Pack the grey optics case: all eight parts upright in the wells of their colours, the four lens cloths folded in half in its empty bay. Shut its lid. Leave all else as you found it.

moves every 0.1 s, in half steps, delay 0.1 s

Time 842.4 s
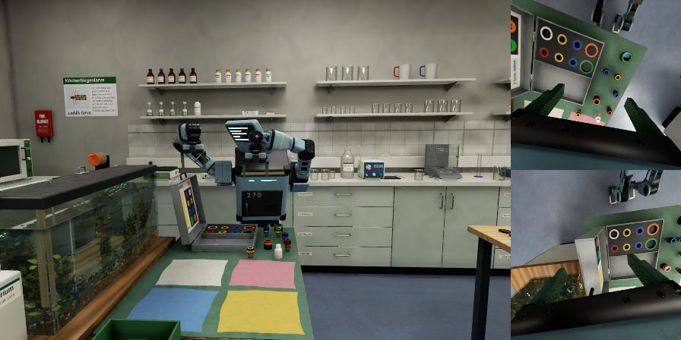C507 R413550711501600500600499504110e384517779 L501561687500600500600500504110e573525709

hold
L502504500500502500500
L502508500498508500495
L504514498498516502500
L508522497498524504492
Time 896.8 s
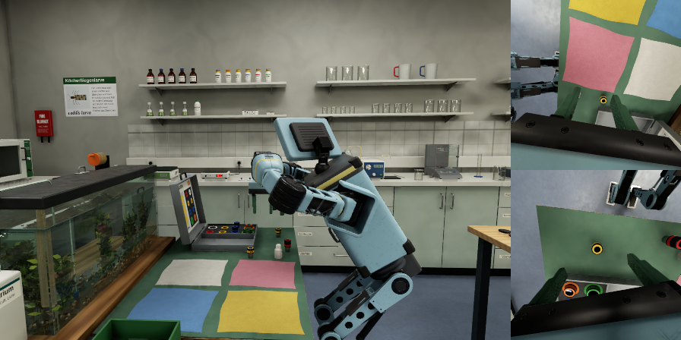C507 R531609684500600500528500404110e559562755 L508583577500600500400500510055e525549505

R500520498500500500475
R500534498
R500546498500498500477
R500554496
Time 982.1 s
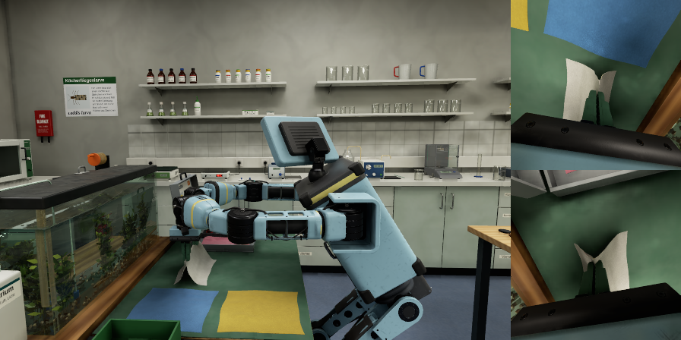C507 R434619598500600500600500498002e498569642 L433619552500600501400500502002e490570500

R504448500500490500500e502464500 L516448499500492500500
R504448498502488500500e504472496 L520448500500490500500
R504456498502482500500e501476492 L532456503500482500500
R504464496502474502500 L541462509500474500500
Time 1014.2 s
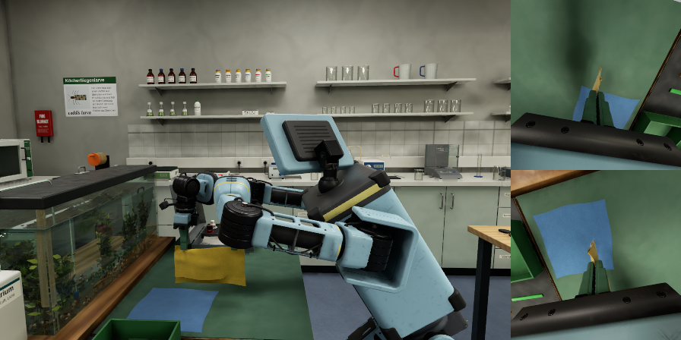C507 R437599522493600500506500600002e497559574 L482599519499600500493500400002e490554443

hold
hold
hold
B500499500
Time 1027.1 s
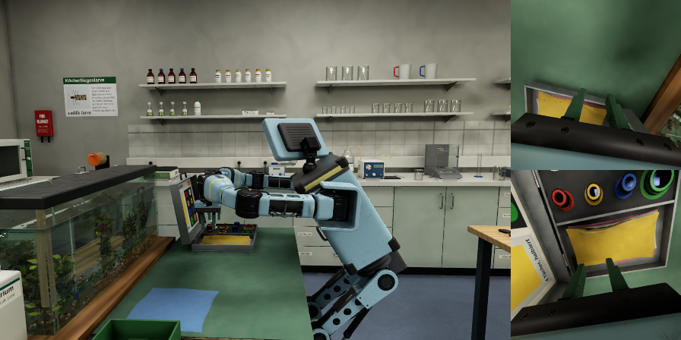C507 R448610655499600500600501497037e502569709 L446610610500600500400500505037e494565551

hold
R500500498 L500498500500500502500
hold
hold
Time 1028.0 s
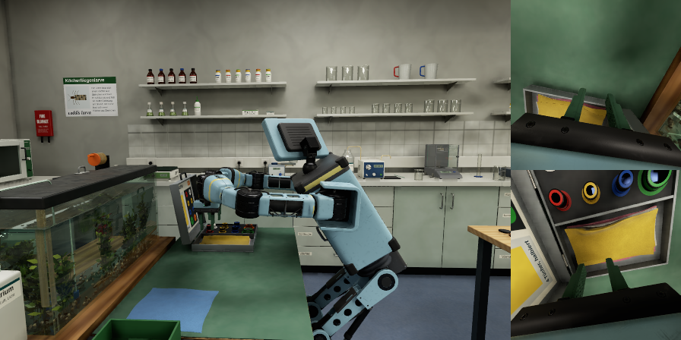C507 R448610653499600500600500495037e502569707 L445609609499600500400499506037e494565548

B500516500
B500519500
B500522500
B500525500
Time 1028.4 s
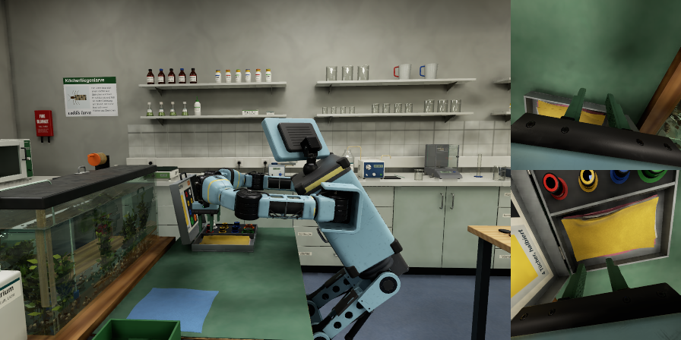C507 R448610646499600500600500495037e501569699 L445609601499600500400499506037e493565540

B500528500
B500531500
B500533500
B501534500
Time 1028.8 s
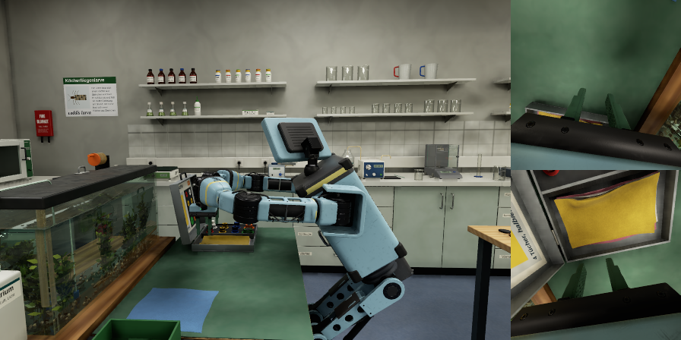C507 R447610633500600500600500495037e501569685 L444609588499600500400499506037e492565527

B501535500
L498502500 B500536500
B500538500
B500538499
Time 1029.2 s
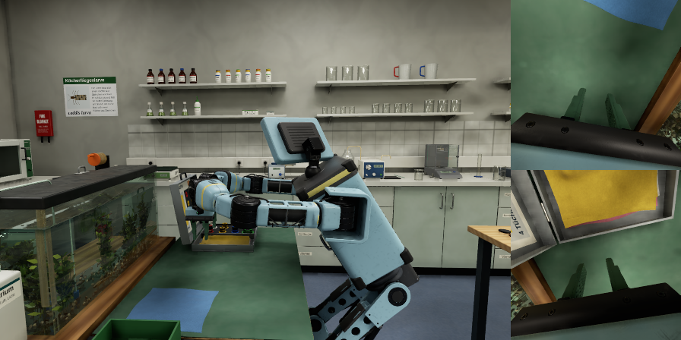C507 R446610617500600500600500495037e500569669 L443610573499600500400499506037e491565511

B500538499
B500538500
B500538500
B500537500
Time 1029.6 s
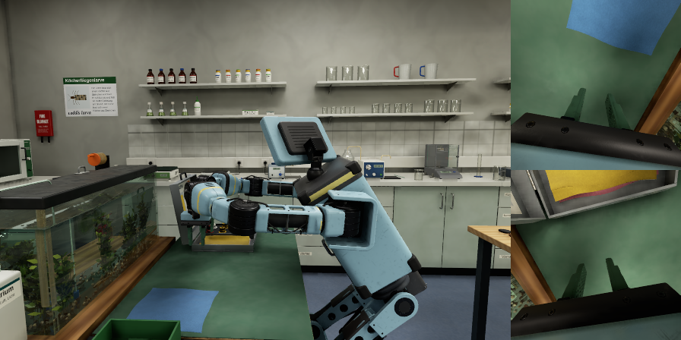C507 R445610601500600500600500495037e499569653 L442610556499600500400499506037e490565494

B500536500
B500534500
B500532500
B501530500
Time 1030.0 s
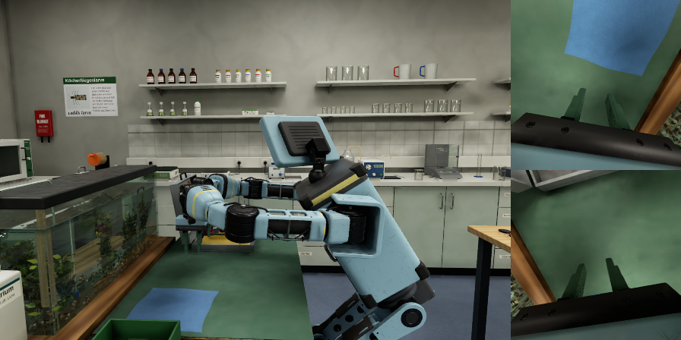C507 R444610585500600500600500495037e498569638 L441610540499600500400499506037e489565479

B501527500
B500525500
B500522500
B500519500
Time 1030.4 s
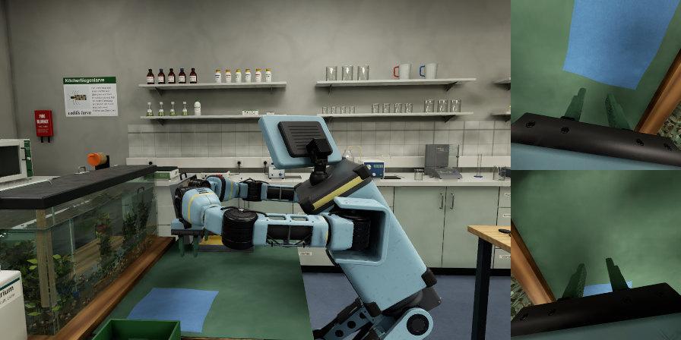C507 R443610573500600500600500495037e497569627 L440610529499600500400499506037e489565468

B500515500
B500512500
B500508500
B500505500
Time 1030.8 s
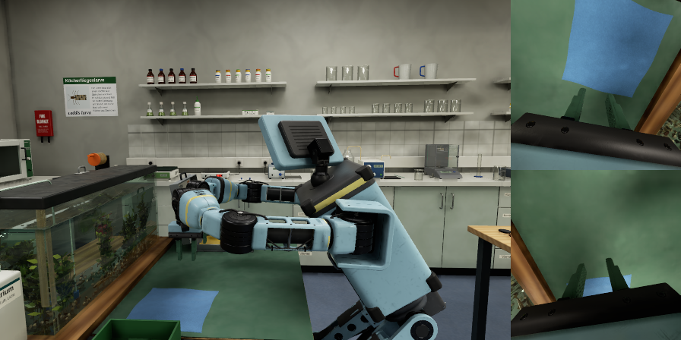C507 R443610567500600500600500495037e497569621 L440610522499600500400499506037e488565463

hold
hold
B500501500
B500503500
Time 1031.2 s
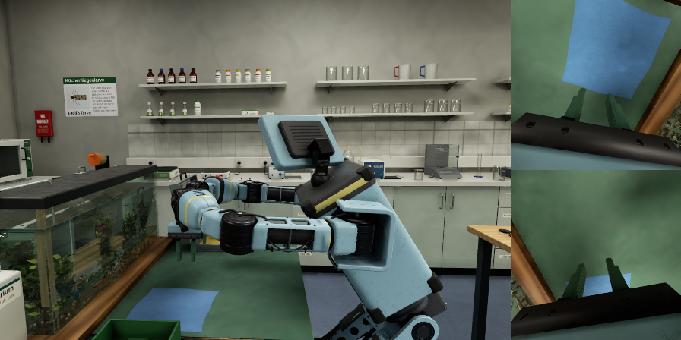C507 R443610566500600500600500495037e497569621 L440610522499600500400499506037e488565462

B500504500
B500505500
B500505500
B500506500
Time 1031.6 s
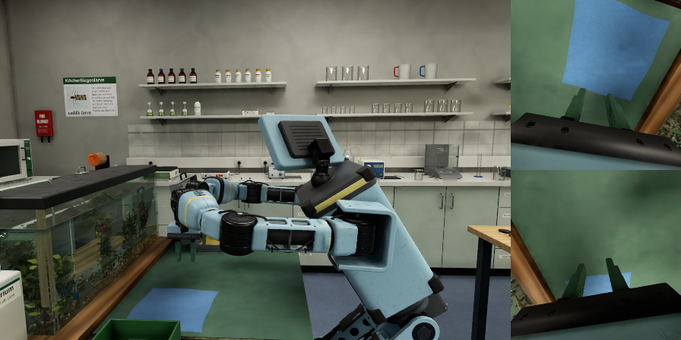C507 R443610564500600500600500495037e497569619 L439610520499600500400499506037e488565460

B500507500
B500508500
B500508500
B500508500
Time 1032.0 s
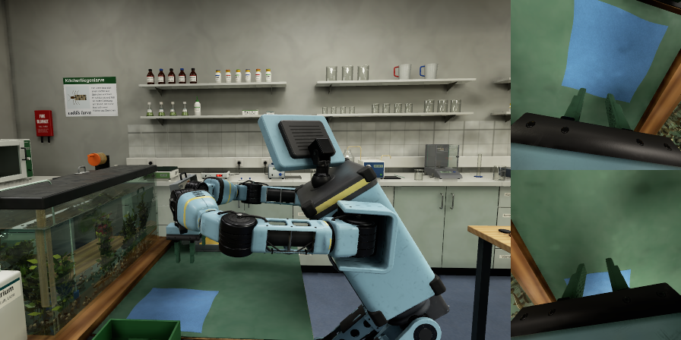C507 R442610561500600500600500495037e496569615 L439610517499600500400499506037e488565457

B500509500
B500510500
B500510500
B500510500
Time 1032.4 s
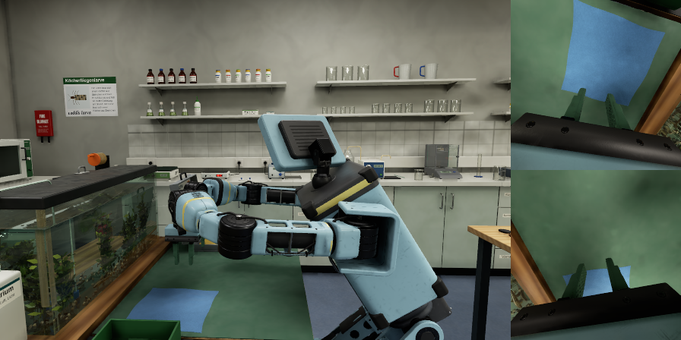C507 R442610557500600500600500495037e496569611 L439610513499600500400499506037e488565453

B500510500
B500511500
B500511500
B500511500
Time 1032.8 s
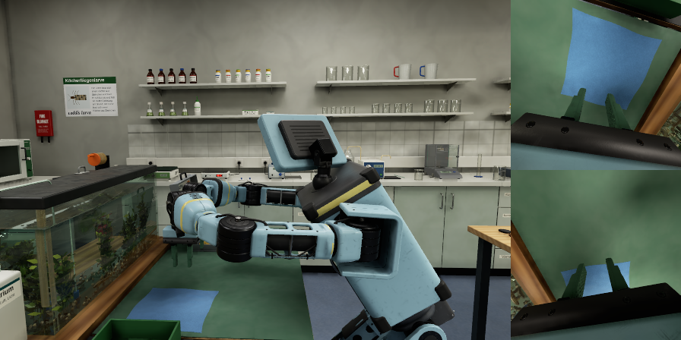C507 R442610553500600500600500495037e496569606 L439610508499600500400499506037e487565448

B500510500
B500510500
B500510500
B500510500
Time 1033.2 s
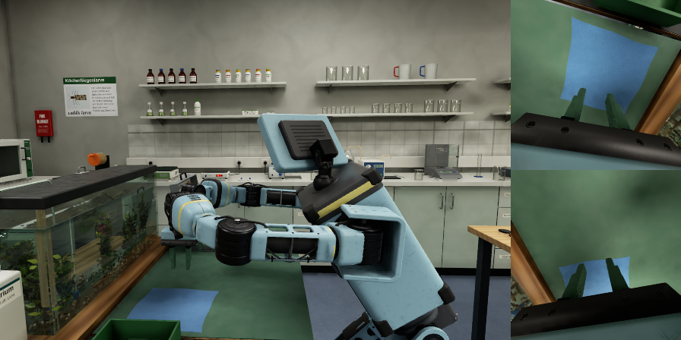C507 R442610548500600500600500495037e496569602 L439610504499600500400499506037e487565443

B500509500
B500509500
B500508500
B500507500
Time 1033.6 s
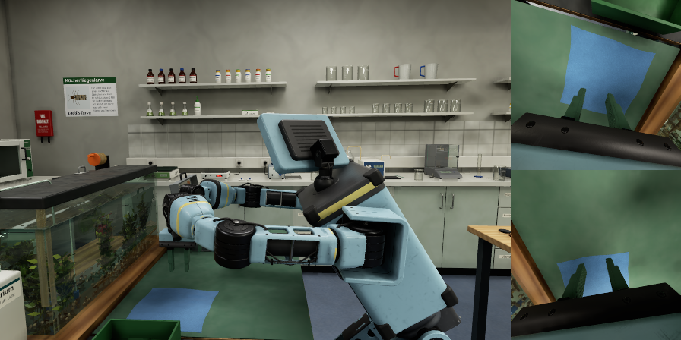C507 R441610544500600500600500495037e495569598 L438610499499600500400499506037e487565440

B500507500
B500506499
B500505500
B500505500
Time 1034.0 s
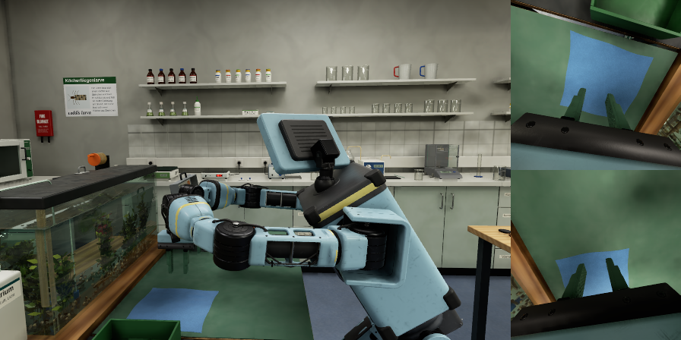C507 R441610541500600500600500495037e495569595 L438610497499600500400499506037e487565437

B500504500
B500503500
hold
hold
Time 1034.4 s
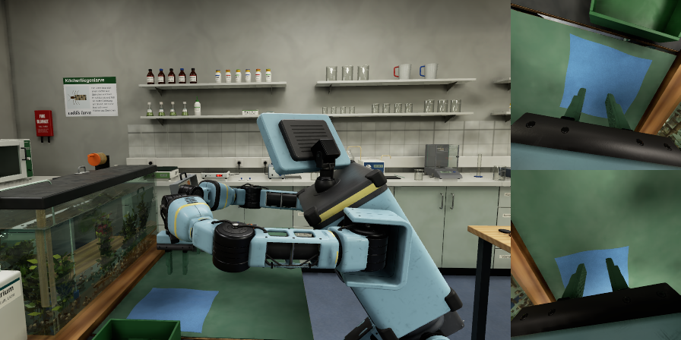C507 R441610540500600500600500495037e495569594 L438610495499600500400499506037e487565436

hold
hold
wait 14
R496508496 L496508496
R491516491500502500500 L489518491
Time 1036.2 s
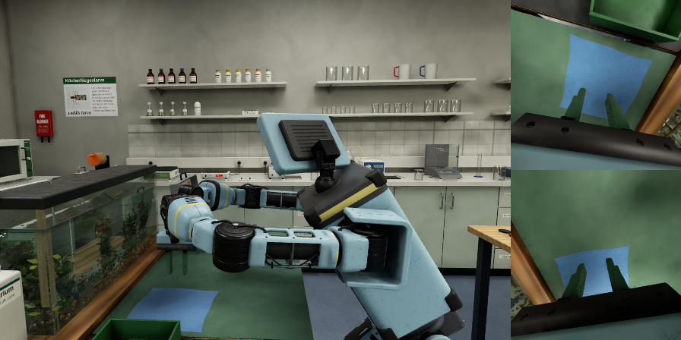C507 R441610540499600500600501495037e495569594 L438610495499600500400499506037e487566436

R485530483 L483532483500502500500
R480542476500504500500 L476542476500504500500
R476550472500504500500 L472550472500504498500
R474552472500504500500 L470552472500504500500
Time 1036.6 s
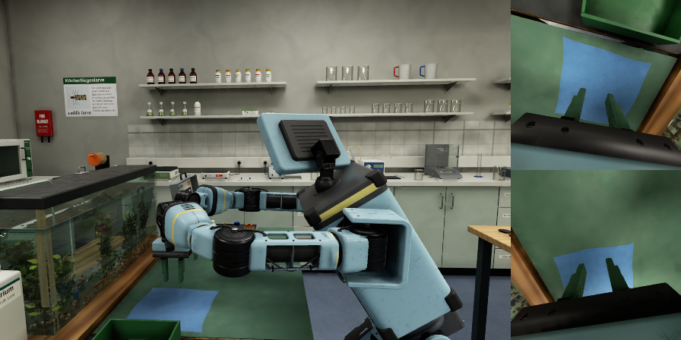C507 R437618536500600500600500492037e494573587 L434617491499600500400499508037e487570435

R476554472500504500500 L470554474500504500500
R476552474500504500500 L470554474500504500500
R480550480500504500500 L478552480
R487548487 L485548485
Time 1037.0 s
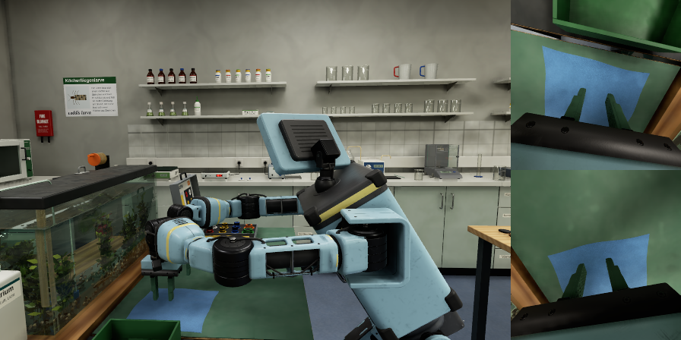C507 R432629530501600500599499490037e493578577 L427629485500600500401500511037e486576436

R493544493 L491544493
R496540496 L496540498e500512504
R498532500 L498534498
R500526498 L498524500
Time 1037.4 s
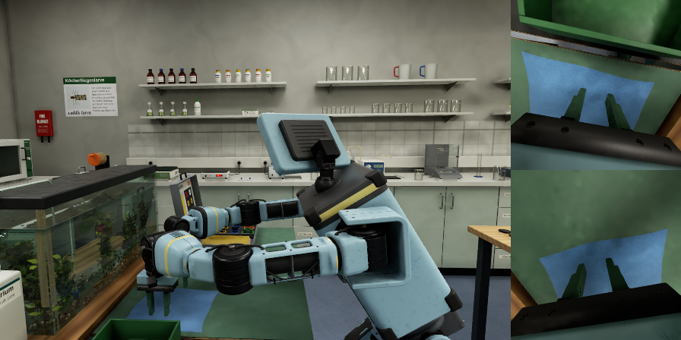C507 R431639528500600500599500489037e493582574 L426639484500600500401500511037e487580436

R500520498 L500520500
R500516500500502500500 L502514500
R500510500 L502512500
R500506500 L500508502
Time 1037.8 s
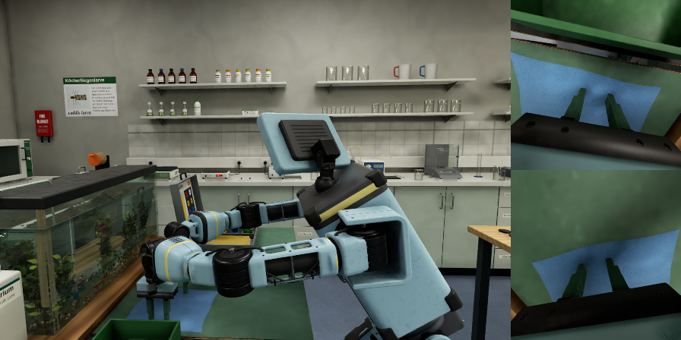C507 R431643528500600500599500488037e494584573 L426643483500600500401500511037e487582436

R500504500
hold
hold
R500504500500500500494 L500504500500502500494
hold
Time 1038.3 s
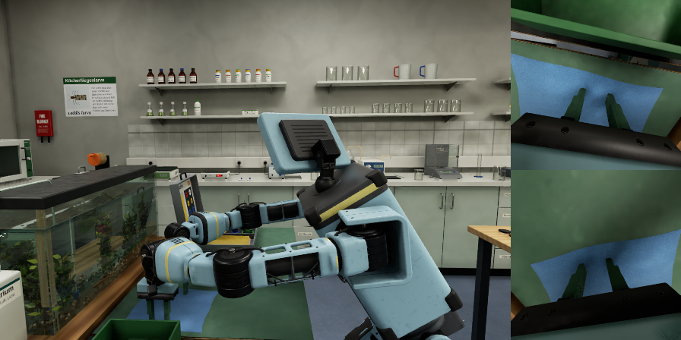C507 R431643528500600500599500488037e494584573 L426643483500600500401500511037e487582437

hold
L498504500
R500504500500500500492 L498504500500500500492
hold
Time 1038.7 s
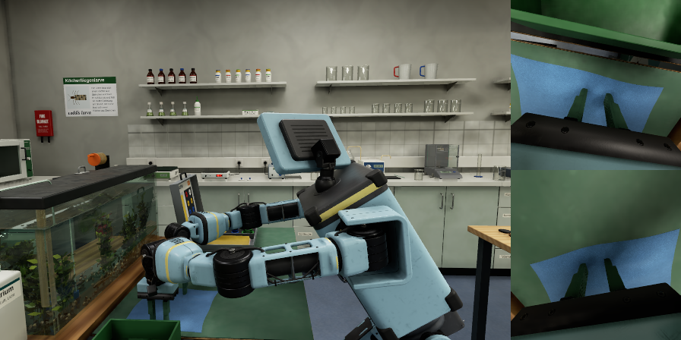C507 R431643528500600500599500488024e494584573 L426643484500600500401500512024e487582437

hold
hold
R498504502500500500493 L498504500500500500493
hold
hold
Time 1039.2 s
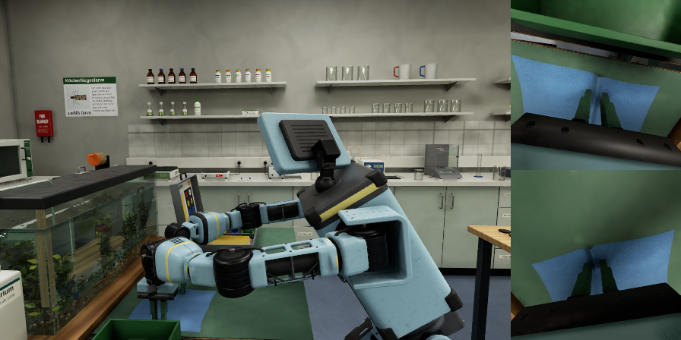C507 R431643528500600500599500488017e494584573 L426643484500600500401500512017e487582437

hold
R498504502500500500493 L500504500500498500493
hold
L500504500500500500497
hold
